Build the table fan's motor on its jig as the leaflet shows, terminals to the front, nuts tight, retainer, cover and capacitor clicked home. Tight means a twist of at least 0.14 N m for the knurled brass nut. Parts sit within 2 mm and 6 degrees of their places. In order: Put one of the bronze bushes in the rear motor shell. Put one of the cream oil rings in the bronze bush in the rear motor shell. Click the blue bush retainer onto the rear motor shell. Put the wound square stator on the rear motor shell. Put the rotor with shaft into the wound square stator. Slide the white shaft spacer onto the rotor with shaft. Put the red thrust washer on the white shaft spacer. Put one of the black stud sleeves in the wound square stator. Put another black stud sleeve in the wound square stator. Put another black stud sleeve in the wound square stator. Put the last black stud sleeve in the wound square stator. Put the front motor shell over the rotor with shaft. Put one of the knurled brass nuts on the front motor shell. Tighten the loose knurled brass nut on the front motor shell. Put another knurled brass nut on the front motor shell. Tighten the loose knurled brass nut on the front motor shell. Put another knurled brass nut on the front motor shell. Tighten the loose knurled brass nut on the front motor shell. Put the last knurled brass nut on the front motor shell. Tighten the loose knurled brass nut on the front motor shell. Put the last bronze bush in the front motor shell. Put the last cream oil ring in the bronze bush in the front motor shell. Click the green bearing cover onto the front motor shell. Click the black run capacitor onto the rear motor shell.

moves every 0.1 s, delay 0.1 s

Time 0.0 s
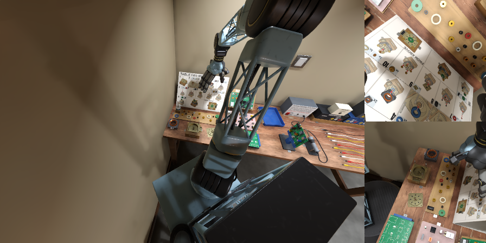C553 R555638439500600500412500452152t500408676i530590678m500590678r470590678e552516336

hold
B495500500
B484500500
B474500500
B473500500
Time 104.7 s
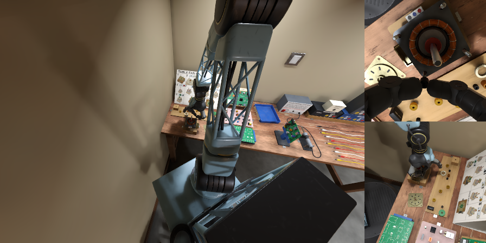C553 R526679396500600499432500573005t500484658i530601673m500512659r470599674e531513334

R500505500
R500505500
R500505500
R500505500
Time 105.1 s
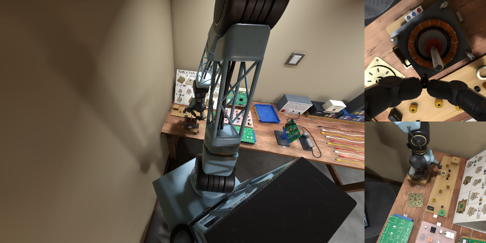C553 R526681396500600499432500573005t500484658i530601673m500512659r470599674e531514336

R500505500
R500505500
R500505500
R500505500
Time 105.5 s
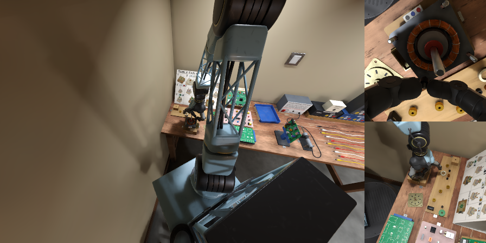C553 R526683396500600499432500573005t500484658i530601673m500512659r470599674e531515338

hold
hold
hold
Rt500502499m500498499
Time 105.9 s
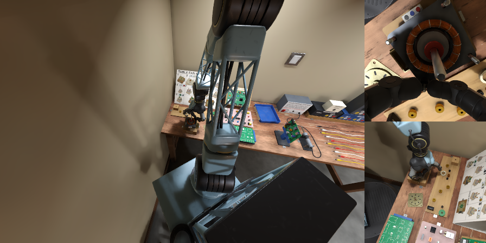C553 R526685396500600499432500573005t500484658i530601673m500512659r470599674e531515339

R500501500t500499500m500499500
Rm500501500
hold
Rt500498500i500504498m500503500r500505498
Ri500514492m500504500r500513493
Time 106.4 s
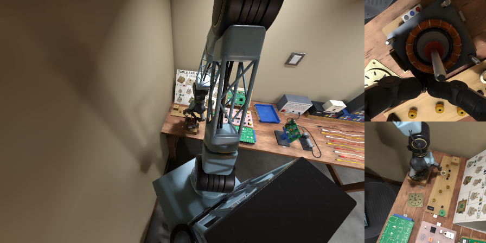C553 R526685396500600499432500573006t500483658i530601673m500512659r470599674e531515339

Ri500518488r500516490
Ri500516489r500516489
R499490501i500511491r500513490
R498474503i500507494r500509493
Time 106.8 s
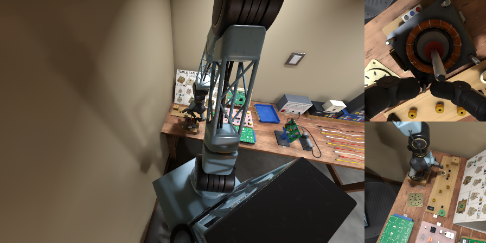C553 R526685396500600499432500573011t500482658i530617663m500516660r470615665e531515339

R496470507500495500500
R493483513500485500500r500503498
R491498516500476500500
R491505516500472500500i500501499
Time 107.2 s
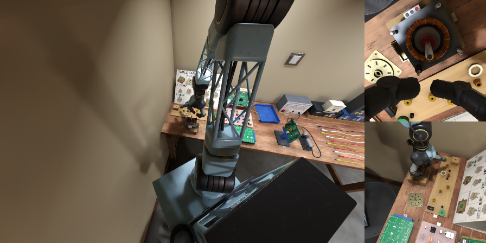C553 R524676399500600500425500567012t500482658i530624658m500516660r470624657e531512333

R491508514500470500500
R489513517500470500500r500501499
R488515520500470500500
R488515521501470500500
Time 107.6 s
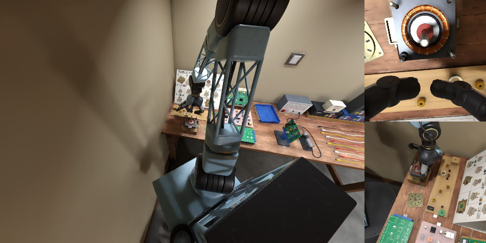C553 R520679406500600499404500529012t500482658i530625657m500516660r470623658e534516340

R488514520501469500500
R488515520500470500500
R488515520500470500500
R488515520500470501500
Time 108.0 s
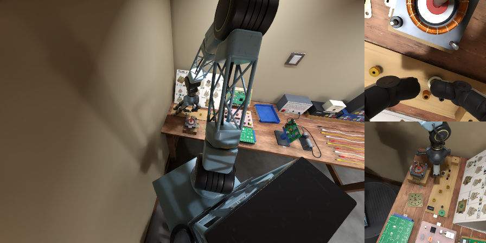C553 R515685415500600499401500485012t500482658i530625657m500516660r470623658e536523351

R488514519501470501500
R488514520501470500500
R488515520501470500500
R488515520500470500500
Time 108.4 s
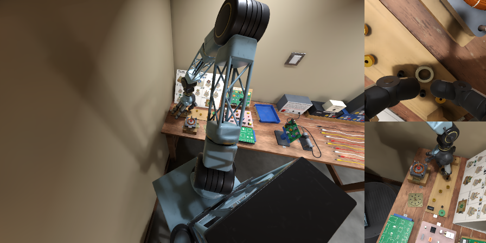C553 R510691423500600499418500443012t500482658i530625657m500516660r470623658e540530361

R489514519500471500500
R488513518501472501500
R490511516501476501500
R493509512501482500500
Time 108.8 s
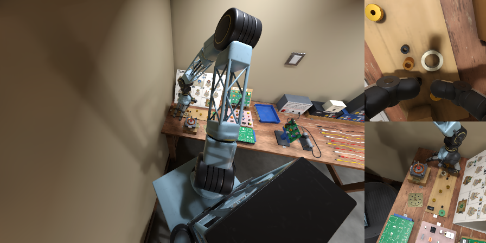C553 R505698431500600499449499414012t500482658i530625657m500516660r470623658e544539370

R495506508500489500500
R497502503500495500500
hold
hold
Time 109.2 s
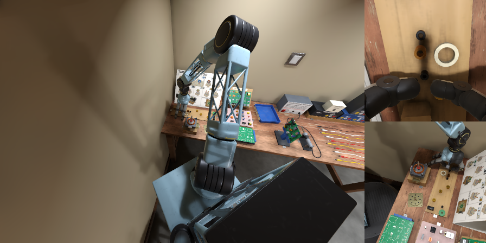C553 R502700435500600499466499406012t500482658i530625657m500516660r470623658e545544374

hold
R501506500
R500511500
R500513500
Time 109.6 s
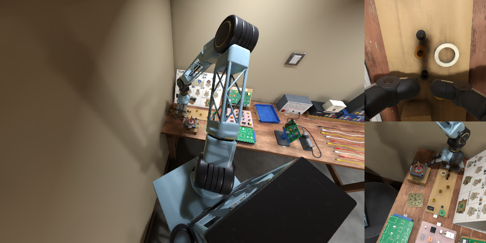C553 R502701435500600499466499406012t500482658i530625657m500516660r470623658e545544374

R500510500
hold
hold
hold
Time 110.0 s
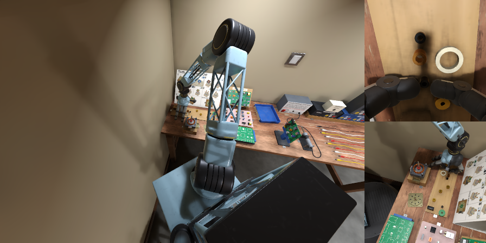C553 R502705435500600499466499406012t500482658i530625657m500516660r470623658e544546376

Rt500502500m500499500
Rt500505500m500496500
hold
Rt500504500m500496500
Rt500504500m500496500
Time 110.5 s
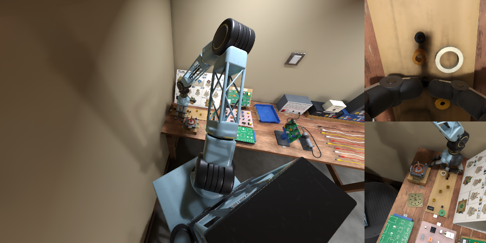C553 R502705435500600499466499406005t500485658i530625657m500513660r470623658e544546376

Rt500500499i500500501m500499499r500501499
Rt500501498i500495504m500496497r500498501
Ri500493506m500495497r500494505
R500498500t500503499i500490508m500495498r500493506
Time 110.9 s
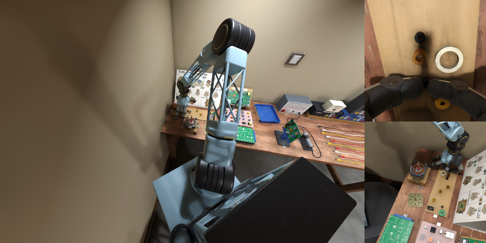C553 R502705435500600499466499406004t500485658i530621660m500513660r470620661e544546376

R500483500i500495504r500495504
R500466499i500498502r500497502
R501453497t500503498r500497502
R502451492500501500500i500500499
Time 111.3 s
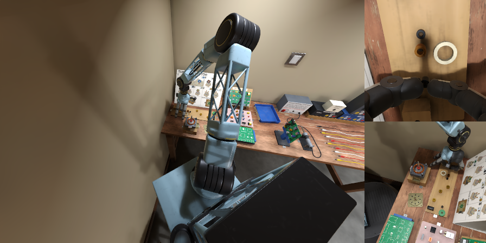C553 R502696435500600500466500406004t500485658i530612668m500513660r470613667e545542372

R505459478500506500500i500499500r500497502
R507470463500512500500i500497502r500496502
R509481453499516500500i500493504r500496502
R509488449499517500500r500496502
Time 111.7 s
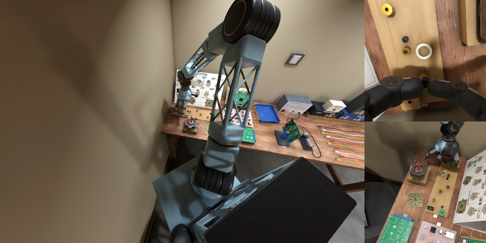C553 R504680424500600501455501410004t500485658i530610669m500513660r470608670e546529358

R509493450499516500500i500496502r500495503
R509494455499514500500i500496502r500494503
R507497466499511500500
R505500477499508500500
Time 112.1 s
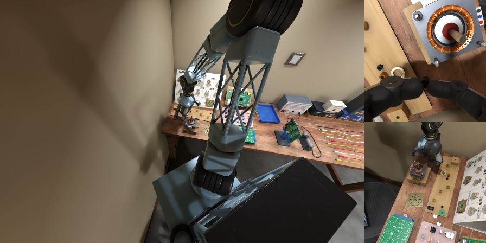C553 R508677404500600500437500422004t500485658i530603672m500513660r470602673e543518342

R502501488
hold
R500500500
hold
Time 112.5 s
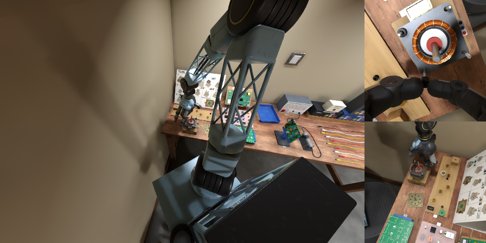C553 R509677399500600500433500426004t500485658i530601673m500513660r470601673e542515338

hold
R500502500
R500504500
R500505500
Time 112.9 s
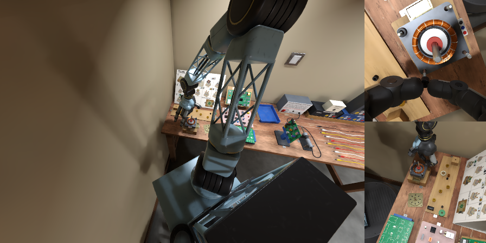C553 R509678400500600500433500426004t500485658i530601673m500513660r470601673e542516339

R501505500
R501505500
R500505500
R500505500
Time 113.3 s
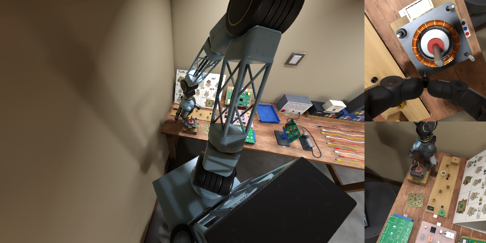C553 R509680400500600500433500426004t500485658i530601673m500513660r470601673e542517340

R500505500
R500505500
R500505500
R500505500
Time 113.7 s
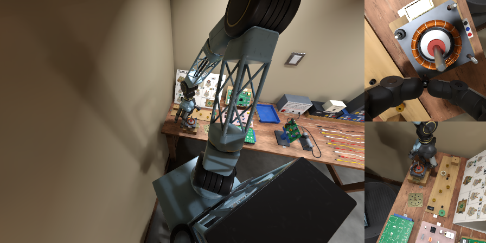C553 R509682400500600500433500426004t500485658i530601673m500513660r470601673e542518342

R500505500
R500506500
R500505500
R500503500
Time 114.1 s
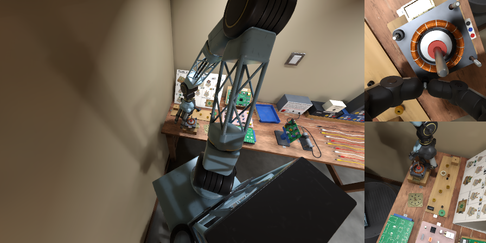C553 R509684400500600499433500426004t500485658i530601673m500513660r470601673e541519344

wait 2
Ri500499501m500496498r500499500
Rt500501499i500499500m500499499r500499500
Rt500499500i500500499m500501500r500501500
Ri500501500r500501500
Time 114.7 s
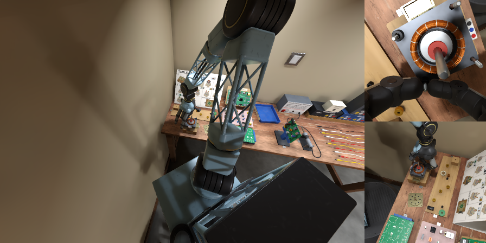C553 R509685400500600500433500426004t500485658i530601674m500513660r470600673e541519345

Rt500498500m500502500
Rt500497500i500505498m500502500r500504498
Rt500497500i500512492m500503500r500513492
Ri500517488r500516490
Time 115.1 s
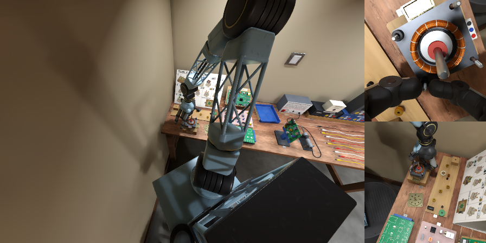C553 R509685400500600500433500426007t500484658i530603673m500514660r470602673e541519345

Rr500516489
Ri500511491r500511491
R500497500i500507494r500507494
R500484501r500504496
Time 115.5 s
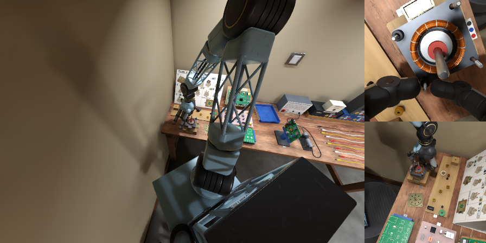C553 R509685400500600500433500426011t500482658i530619661m500516660r470620661e541519345

R501471505
R505470519500502500500r500502499
R509478535500503500500i500501499
R510491546499504500500
